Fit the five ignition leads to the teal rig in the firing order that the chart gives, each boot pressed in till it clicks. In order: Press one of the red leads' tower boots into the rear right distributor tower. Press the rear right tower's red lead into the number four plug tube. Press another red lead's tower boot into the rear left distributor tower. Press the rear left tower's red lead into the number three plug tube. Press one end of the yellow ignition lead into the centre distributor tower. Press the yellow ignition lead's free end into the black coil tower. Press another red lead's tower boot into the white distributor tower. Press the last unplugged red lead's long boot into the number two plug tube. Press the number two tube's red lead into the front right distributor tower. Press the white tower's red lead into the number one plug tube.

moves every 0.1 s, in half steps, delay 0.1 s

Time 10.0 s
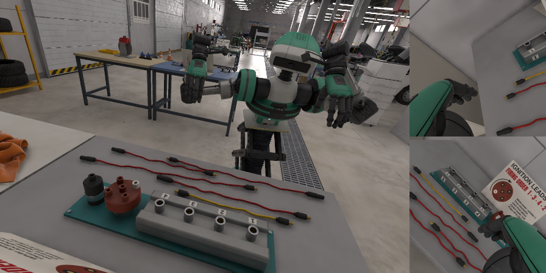C529 R501558445500600500495500400096t515488623i521606624m504606625r487607622l472604602e489578517 L607552404499600500505500600096t515512623i521394624m504394625r487393622l472396602e674555446

hold
R501494502 L501494502
R501480504e501484502 L501480504e491490506
R500464504498500501500e501468504 L500462504498500501500e487478511
R500450504e501452508 L500448506e485464517
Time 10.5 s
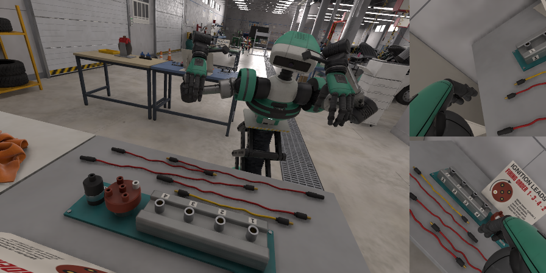C529 R501555445500600499495499400096t515488623i521606624m504606625r487607622l472604602e489576517 L607549404499600500505500600096t515512623i521394624m504394625r487393622l472396602e673555446

R502444506e501442513 L500446506e485458517
R501442502e499436513 L501442502e485454517
R500454500e501448513 L500454500e489460515
R499462498e502456510 L501464497e491466514
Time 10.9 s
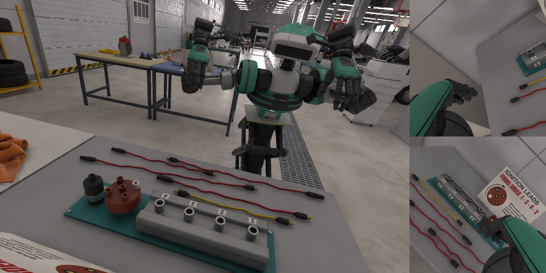C529 R501544446499600499495499400096t515488623i521606624m504606625r487607622l472604602e489564519 L607537405499600499506501600096t515512623i521394624m504394625r487393622l472396602e670546450

R501462497e502456510 L499462498e493464516
R502458499e502454510 L500460500e493462516
R502456499e500448511 L500456500e491460514
R500458500e500452511 L500460500e491462514
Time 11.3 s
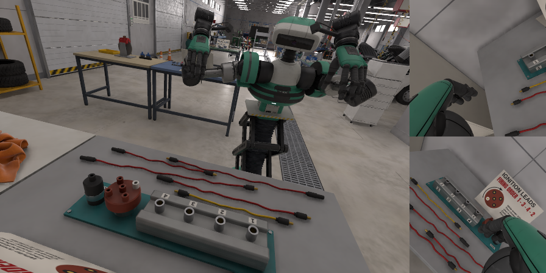C529 R501535446499600499495499400096t515488623i521606624m504606625r487607622l472604602e489554521 L607529404499600499505501600096t515512623i521394624m504394625r487393622l472396602e668538453

R499460498e502454510 L499462498e490464513
R499460496e501454508 L499462498e488466513
R501466497e502458506 L499468498502500499500e488470513
R501478497e503474503 L501480497e489482511
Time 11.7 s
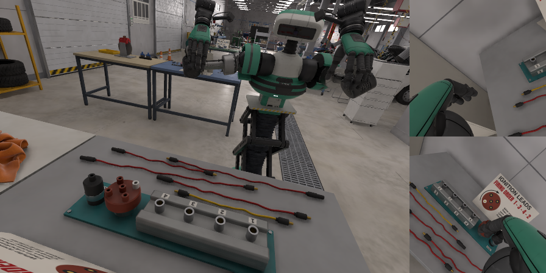C529 R501527446499600499495499400096t515488623i521606624m504606625r487607622l472604602e489544523 L607521404499600499505501600096t515512623i521394624m504394625r487393622l472396602e666530456

R501492497502500499500e504490499 L501494497e490498506
Re502500495 L499502498
hold
R500498500
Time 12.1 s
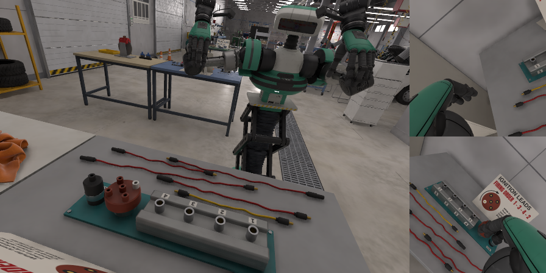C529 R501526445500600500495500400096t515488623i521606624m504606625r487607622l472604602e490540523 L607520404499600500505500600096t515512623i521394624m504394625r487393622l472396602e664528457

hold
hold
B503495498
B509487495
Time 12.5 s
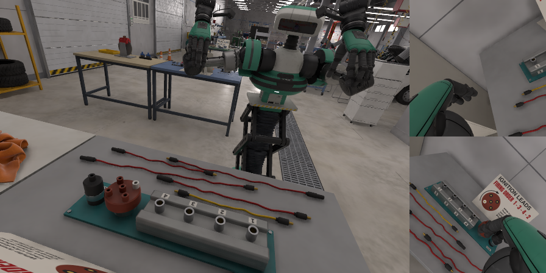C529 R501525445500600500495500400096t515488623i521606624m504606625r487607622l472604602e490540523 L607520404500600500505500600096t515512623i521394624m504394625r487393622l472396602e664528457

B515479491
B520471487
B525463484
B529456482
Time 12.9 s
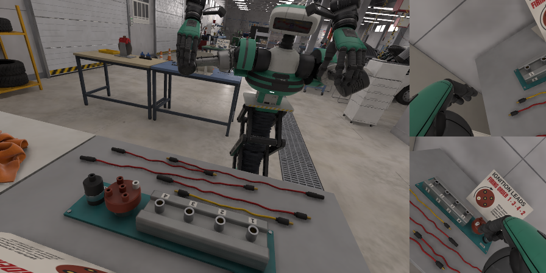C529 R489525443499600500492500400096t515488623i521606624m504606625r487607622l472604602e481540521 L593520398499600500508501600096t515512623i521394624m504394625r487393622l472396602e654528451

B533451479
B536446477
B538443476
B539441475
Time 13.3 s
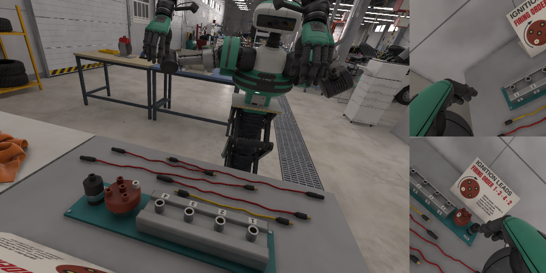C529 R461525438499600500486500401096t515488623i521606624m504606625r487607622l472604602e459540517 L563520387499600500514501599096t515512623i521394624m504394625r487393622l472396602e628528437

B540440475
L501498502 B539441475
B538443476
B535447477
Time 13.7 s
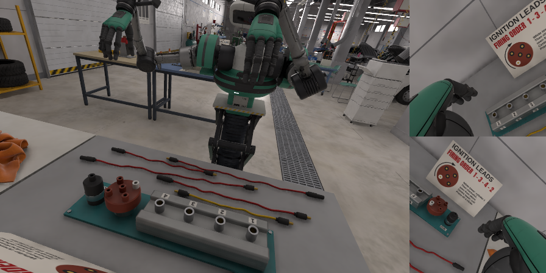C529 R428526434500600500479500402096t515488623i521606624m504606625r487607622l472604602e433540513 L526520376500600500522500598096t515512623i521394624m504394625r487393622l472396602e595528422

B532451480
B528458482
B525465485
B519472488
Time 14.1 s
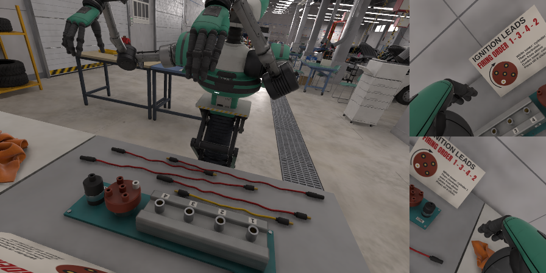C529 R402526434500600500473500404096t515488623i521606624m504606625r487607622l472604602e410540512 L496520370500600500527500596096t515512623i521394624m504394625r487393622l472396602e567528411

B513480492
B507489496
hold
hold
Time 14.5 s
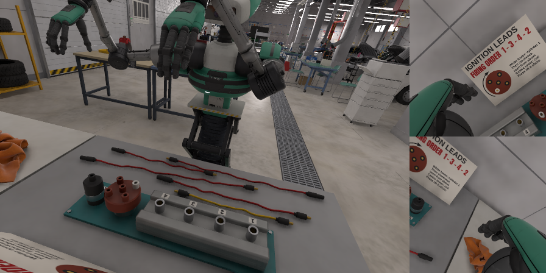C529 R392526433500600500472500404096t515488623i521606624m504606625r487607622l472604602e400540512 L485520368500600500529500596096t515512623i521394624m504394625r487393622l472396602e554528407

hold
hold
hold
hold
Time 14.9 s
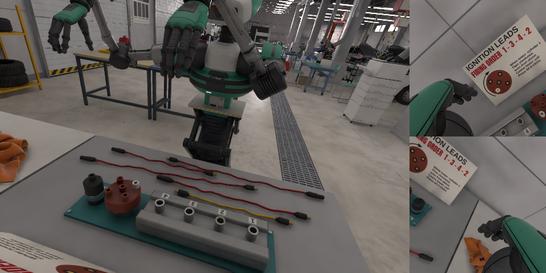C529 R394525434500600500472500404096t515488623i521606624m504606625r487607622l472604602e400540512 L486520368499600500529500596096t515512623i521394624m504394625r487393622l472396602e554528406

hold
hold
E502502
E515519
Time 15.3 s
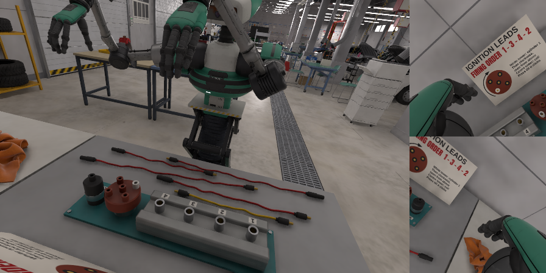C529 R394525434500600500472500404096t515488623i521606624m504606625r487607622l472604602e400540512 L486520368499600500529500596096t515512623i521394624m504394625r487393622l472396602e554528407

E538548
E562578
E575593
E569585
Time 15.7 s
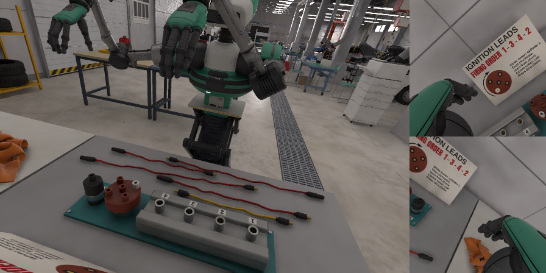C529 R393525434500600500472500404096t515488623i521606624m504606625r487607622l472604602e400540512 L486520368499600500529500596096t515512623i521394624m504394625r487393622l472396602e554528407

E547558
hold
hold
hold
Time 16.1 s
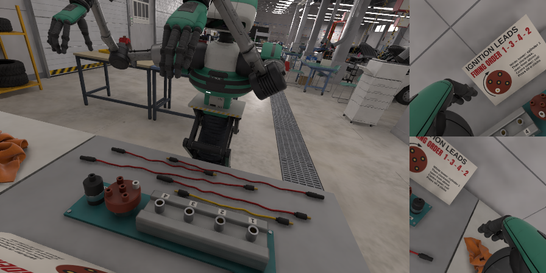C529 R393525434500600500472500404096t515488623i521606624m504606625r487607622l472604602e400540512 L486520368499600500529500596096t515512623i521394624m504394625r487393622l472396602e554528407

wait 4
Lr500502500
Li501500500m501500500r500520501l501508504
Li502500500r501552487l503537506
Li502500500m502500500r502561457l507561486
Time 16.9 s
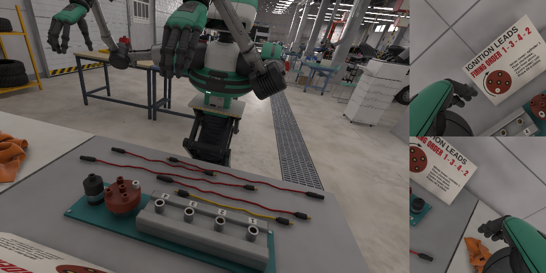C529 R393525434500600500472500404096t515488623i521606624m504606625r487607622l472604602e400540512 L486520368499600500529500596096t515512623i522395624m505394625r488407623l472402605e554528407

Lr502540448l506552460
Lr502513462l504525456
Lr501501488l500503475
Lr500500498l500500492
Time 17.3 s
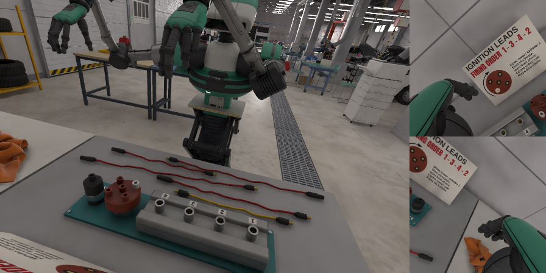C529 R393525434500600500472500404096t515488623i521606624m504606625r487607622l472604602e400540512 L486520368499600500529500596096t515512623i523394624m506394625r490460569l479462567e554528407

Lr500500498l501500498
Rr500499500 Lr500500497l500500496
Ri501500500m501500500r500480501l501492504 Ll500499497
Ri502500500m502500500r501448487l503463506 Ll500500498
Ri502500500r502438457l507439486
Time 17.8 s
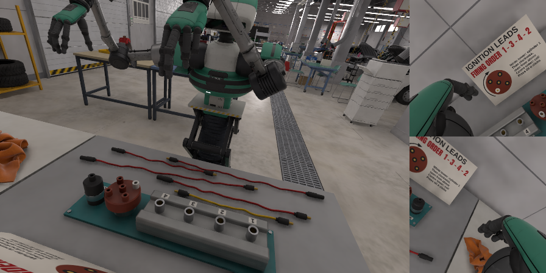C529 R393525434500600500472500404096t515488623i521606624m504606625r487601622l472602603e400540512 L486520368499600500529500596096t515512623i523394624m506394625r490460567l479461560e554528407

Rr502460447l506448460
Rl504475456
Rr501499488l500497472
Rr500500498l500500492
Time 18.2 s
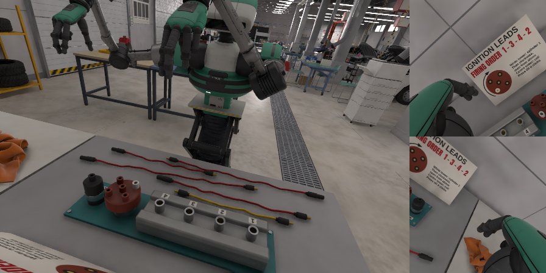C529 R393525434500600500472500404096t515488623i523606624m506606625r490540571l479538571e400540512 L486520368499600500529500596096t515512623i523394624m506394625r490460566l479461560e554528407

R500500500t500502501i500494501m500497500r500500497l500501496 L502502500t500497501i500506501m500503500
R503506495t500508501i500489501m500492500 L505510497t500492501i500511501m500508500
R505514486t500511501i501486501m500488500e501496510 L508522492t500488501i501514501m500512500e519510493
R510528475500500502500t500512501i501488500m500488500e500490516 L517542485500500498500t500489500i501512500m500512500e540514488
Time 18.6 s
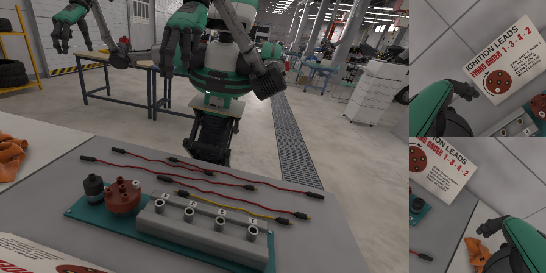C529 R394526433500600500472500404095t515491624i523599625m506603625r490540567l478539560e400541512 L487520368499600500529501596094t515509624i523401625m506397625r490460566l479461560e555529406

R515542463501498504500t500512500i500489500m500488500 L524562481499500496500t500488500i500511500m500512500e556516486
R521556453501498504500t500512500i500489500m500488500 L532580481499498496500t500488500i500511500m500512500e569522487
R524566448t500512500i500489500m501488500 L536590489499498496500t500486500i500511500m500512500e568538493
R527574454501500504500t500512500i500488500m501488500 L539596507499500496500t500488500i500512500m500512500e562556499
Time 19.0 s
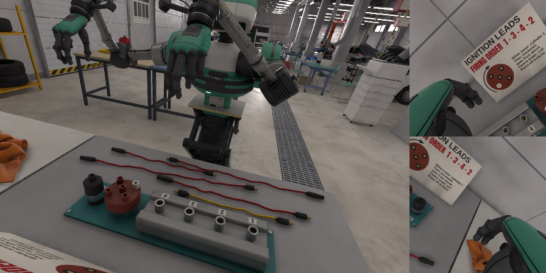C529 R396534426498600501472500404063t515507624i524583626m506586625r490540566l478539560e400540513 L491532365502600499528501596063t515493624i524417626m506414625r490460566l479461560e565533404

R530580463499498504500t500510500i500493500m500488500 L539594525499500496500t500490500i500507500m500512500
R533586477499498504500t500510500i500494500m500495500 L540592537499498496500t500491500i500506500m500505500
R534588489501498504500t500503500m500495500 L540588542499498494500t500498500m500505500
R536590495501498504500t500503500m500497500e520554513 L538590544t500497500m500503500
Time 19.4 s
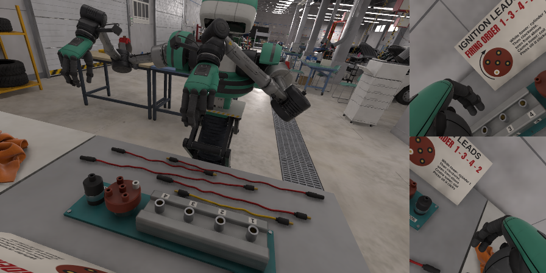C529 R402551418495600501473500404037t515520625i524572626m506573625r490540566l478539560e402547513 L499552368504600498528501596036t515479624i524428626m506427625r490460566l479461560e578545405

R536592497501500504500t500503499i500497499m500497499e524558514 L538592544500500494500t500497499i500503499m500503499
R537592501501500504500t501514497i499492498m500493498r500501498l501500498 L539592546500500494500t501485497i499508498m500507498r500499498l500499498
R536592503501498506500t500502500i500499500m500499500r500500499l501500500 L539590548499498494500t500498500i500502500m500501500r500499500l500499500
R536590511t500508498i499497499m500496499r500500498l501500499 L536586553499498494500t500491498i499504499m500505499r500499498l500500499
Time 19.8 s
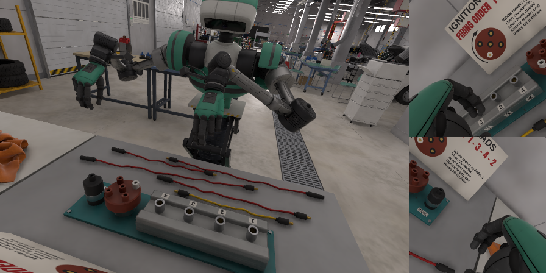C529 R409570418492600502474500403026t515526624i524567625m506568624r490540566l478539559e406558516 L508571378508600497528501596025t515473623i524433625m506432624r490460566l479461559e589556409

R532586521501498504500t499494501i500504501m500503501r500500501l500500501 L534582559t499506501i500495501m500497501r500500501l500500501
R529584534501498504500 L531578566500500494500e540528527
R527582543501500504500 L529576573i501496501
R524578545501500504500 L525574574499498494500t500503501
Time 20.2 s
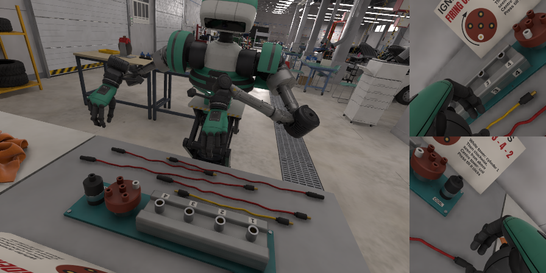C529 R416589422489599503476500403027t515526624i523568625m506568625r490540566l479539559e412565524 L515589390511599496527500596025t515473624i523432625m506432625r490460566l478461560e599564416

R521576542501498504500 L524572568
R515568535501498504500 L518568555499500496500
R510558524 L514560540
R507540513 L507544521501500498500
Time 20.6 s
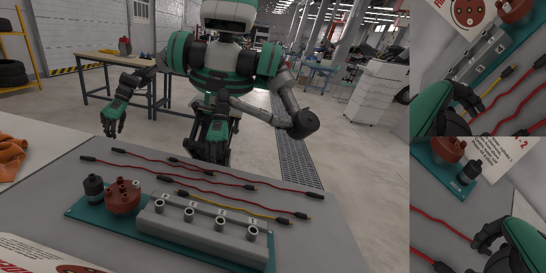C529 R420604430487599503476500403030t515524624i523569625m506569625r490540566l479539560e420570535 L520604404514599496526501596030t515476624i524431625m506431625r490460566l478461560e604570422

R503526505 L504530507
R500512500 L500516502
hold
R500500500
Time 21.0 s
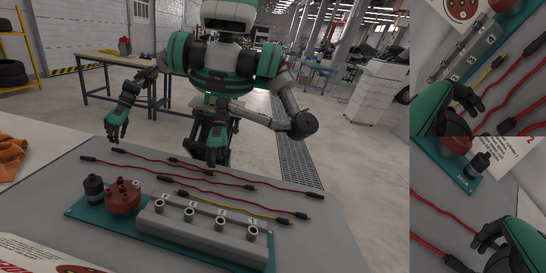C529 R421610432486599503477500403030t515524624i523569625m506569625r490540566l479539560e423571538 L521611407515599496526500596029t515476624i524431625m506431625r490460566l478461560e605572424

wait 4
L498498499
hold
L500498500
hold
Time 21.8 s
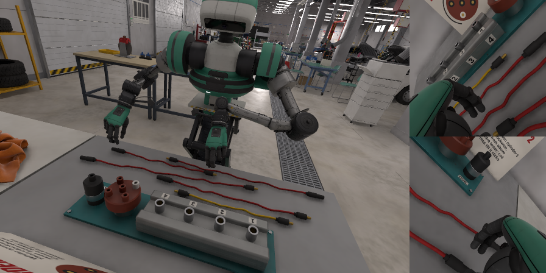C529 R421611432486599503477500403030t515524624i523569625m506569625r490540566l479539560e423571538 L521610407515599496526500596029t515476624i524431625m506431625r490460566l478461560e605572424

hold
R502508500 L498508500t500497500i500501500m500501500
R504518499 L493518504t501488498i499506499m500505499r500500498l501500498e496502499
R506532499 L489534507t500496500i500502500m500501500r499500500l501500500e492508502
R506540499500500502500 L487542505t500502500m500501500r500500501e489512507
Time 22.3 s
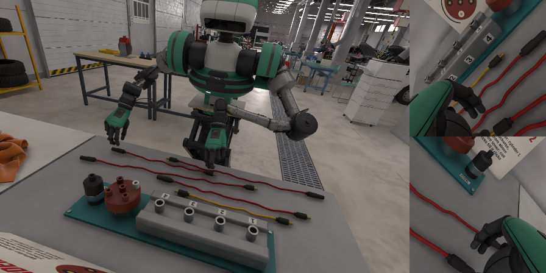C529 R422613432486599503477500403030t515524624i523569625m506569625r490540566l479539560e423572538 L520613408515599496526500596020t515469624i523434625m506434625r490460565l479461559e605572424

R506544500 L489544507r500500501e492514510
R504538501 L493538504499500502500e496510509
R500534502 L500536502t500501500
R498528500 L502530500
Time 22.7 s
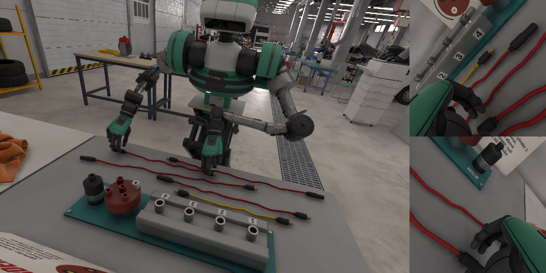C529 R423622432486599504477500403030t515524624i523569625m506569625r490540566l479539560e425574538 L518622409514599496526500596025t515473624i524433625m506433625r490460566l479461560e603574426

R498520500 L504522499
R498514500 L502514500
hold
hold
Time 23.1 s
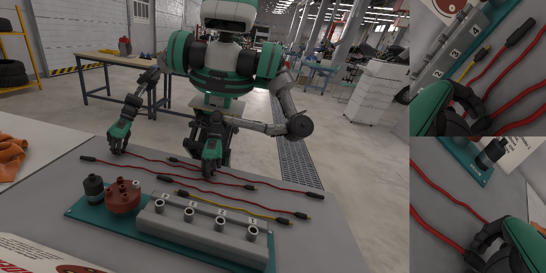C529 R422625432486599503477500403030t515524624i523568625m506569625r490540566l479539560e426575538 L518625409514599496526500596024t514473624i524433625m506433625r490460566l479461560e604575427

Ri501501500 Lt501501501
hold
Rt500502500i500499500m500498500 Lt501499501i500503500m500502501
R499504502t500508500i500493500m500492500 L502506500t501495500i500505500m500504500
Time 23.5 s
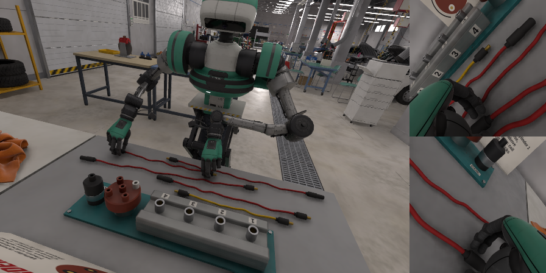C529 R422625432486599503477499403030t515524624i524568625m506569625r490540566l479539560e426575539 L518625409514599496526500596024t514473624i524433625m506433625r490460566l479461560e604575427

R499502502t500511500i500490500m500489500 L504502499t501495500i500505500m500505500
Rt501503500i500498500m500498500 L502500500t501495500i500505500m500505500
R500502502t502516495i499494498m499493497r500500498l500500498 Lt500501500i500505500m500505500
Rt504532486i498487495m499486492r500500497 Lt501491497i499504498m500503498r500500499
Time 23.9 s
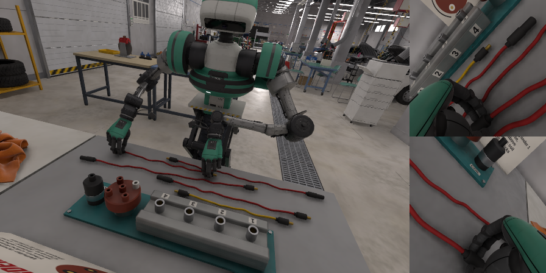C529 R422625432486599503477500403017t515531624i524563625m507562625r490540566l479539560e426575539 L519625408514599496526500597016t515469625i524438626m506438626r490460566l479461560e604575427

Rt505540478i497480492m499480489r500500497l501500497 Lt503474490i498512495m500511494r500500497l500500498
Rt505537480m499480489r500500497 Lt505460480i497518492m499516490
R500500500t504538480i496479492m497478489r500500497l501501498 Lt506459478i496521491m499519490r500500497l501500497
Rt505538479r500500497l501500498 Lt506459478i495521491m498520490r500500497
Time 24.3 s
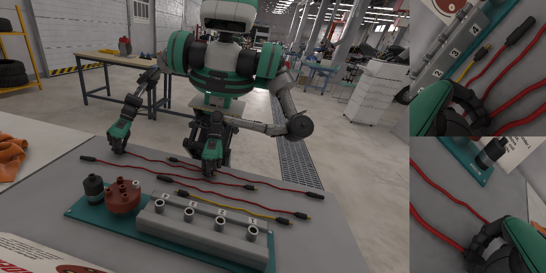C529 R422625432486599504477500403012t516535623i525561624m511562624r490540562l479540556e426575539 L519625409514599496526500596012t515467624i525440625m507439624r490460564l479461558e604575427

Rr500500497l500500498 Lr500500497l501500498
Lr500500497l500500498
Rm500480489r500501497l500500498 Lt505461480i499517493m494518491r500500497l500500498
L500498500t505465483i501515494m495516492l500500498
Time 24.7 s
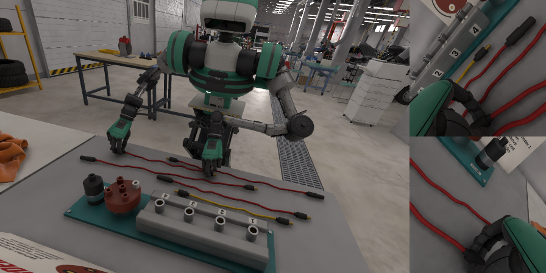C529 R422625432486599504477500403012t515534623i522562625m505561625r490540559l479540554e426575538 L519625409514599496526500596011t515467624i520441625m509440624r490460560l479460555e604575427

R500496500499500496500t505538479l500501498 L500494500501500504500t504467485m499514493r500499497l500499498
R500488500498500492500 L500488500502500508500m503511494l500499498
R502476500497500486500i498479491r500501499 L498478500503500514500t500468486i498515494m501511495l500499498
R502466500495500479500 L498468500505500519500t500470487i497514494r499499499
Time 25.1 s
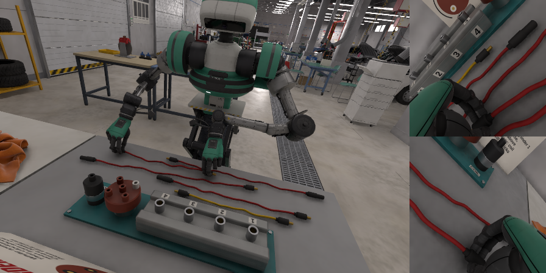C529 R422623432489599503477500403012t515534623i522562625m504561624r490541557l478541552e426574539 L518623409510599497526500596012t517467624i525440625m506440624r490459557l479460552e605575427

R502460500493500473500 L500460500507500527500t500471488i497513495l500499499
R500458500492500469500t504538479r499501499l500501499 L500460500508500531500t501472488r500499499
R502460500492500469500 L500462500508500533500r500498499
R502466500494500469500 L498464499508500533500t502471488e546472511
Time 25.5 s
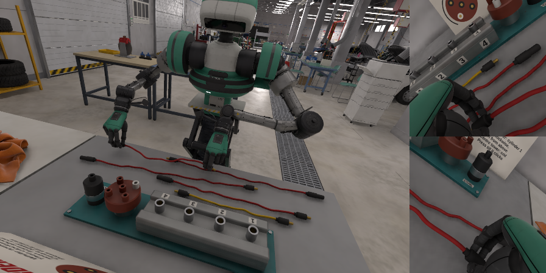C529 R423615432509600498477500403012t515534623i521562625m503560624r490542556l478542551e425571541 L518615409491600502526500597012t515467624i524440625m505440625r490458556l478458551e613572429

R499470494494500469500 L490468492508502531500t502469486i497515494m500514493e537474507
R495474489493502471500e495498495 L481472482507502529500e524480504
R488476478494506477500 L465472468509502527500
R484478469495510481500 L451472455508502525500t502468486
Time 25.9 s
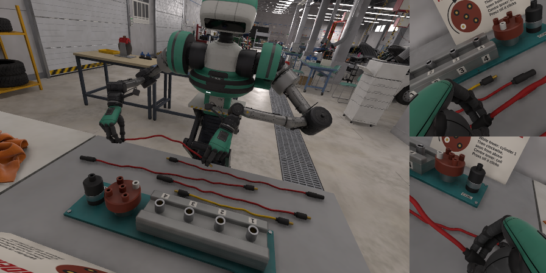C529 R424609430529595492475500403012t515534623i521562625m503560624r490542556l478542551e424571541 L514609407470595508527500596012t515467624i523440625m506440625r490457556l478458551e620567431

R479482460496512483500 L438472442506504523500
R476482456494512485500 L433470431505504521500
R474482455494514485500t503538479r500501500 L430470429505504521500
R474480455494514485500 L428468430506504523500e448502468
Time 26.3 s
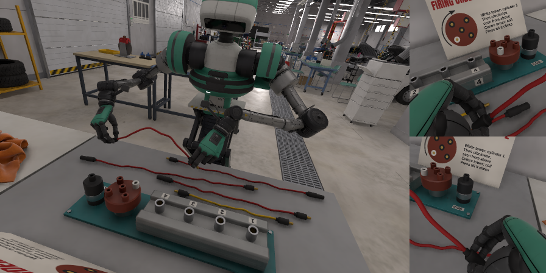C529 R419605421539591486467500405012t514534623i521562625m503560624r490542556l478542551e421572535 L500603394456589514529499596012t515467624i523440625m506440625r490457556l478458551e614568427

R474480455493514487500 L428468430506504523500e444498467
R474480455493514487500 L428470430505504521500
R474482455492514485500 L429470431505504521500t501469486
R474480455492514485500 L429472431505504521500
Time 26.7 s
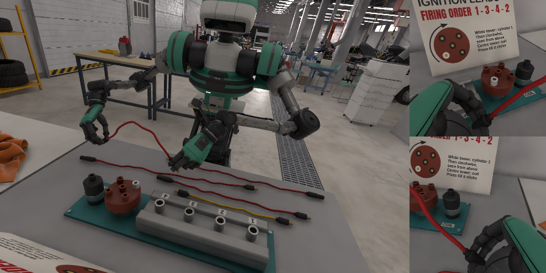C529 R414601412547585478458499409012t514534623i521562625m503561624r490543556l478542551e419573528 L485596380443580520532500595012t515467624i523440625m506440625r490457556l478458551e603568420

R474480455493516487500 L428472430507504521500
R476480455493514487500 L428472430507504521500
R476482455493514487500 L427470432505504521500
R474480455492514485500t503538479 L427472432505502521500e418476480
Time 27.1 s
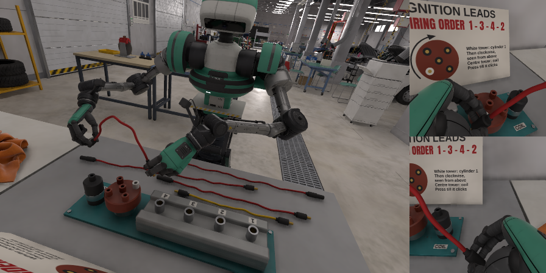C529 R409597402552579469449499414012t514534623i521562625m503561624r490543556l478542551e418575520 L469590366433569526535499594012t514467624i523440625m506439625r490457556l478458551e588567415

R474482455493514487500 L430478435507502519500
R476480456493514487500 L437484440506504517500
R479484460493514489500 L449498453504502516500
R483486467492512492500 L462510466503502512500
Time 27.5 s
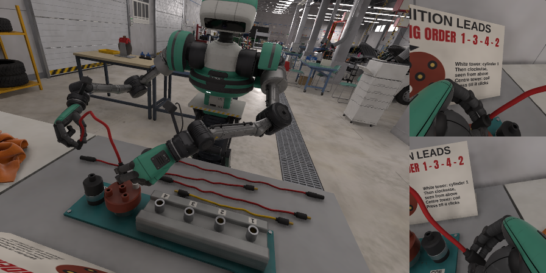C529 R404593392556572459441501419012t513534623i521562625m503561625r490543556l478542551e418576511 L455585352425558531538500593012t514467624i523440625m506439625r490457556l478458551e570562412

R488490476495508495500 L479520481501500506500
R492492485497506497500 L492518492
Rt502538480i499478491 L498512500
Lt504469487m499515493
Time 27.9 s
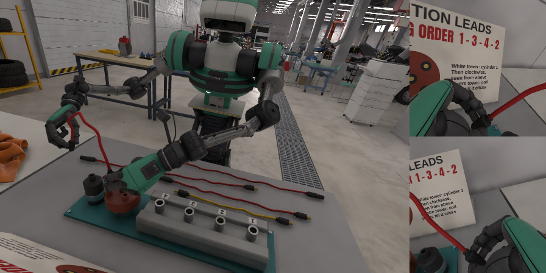C529 R401591387557568454437500423012t513534623i522562625m503561625r490543556l478542551e418577506 L451588349423555532538500593012t513467624i523440625m506439625r490457556l478458551e560560413

hold
R500498500t505537481i496484493
Rt508534483i496489495m502479489 L500500500
Rt509531486i497491496m502479490 Lt504471487
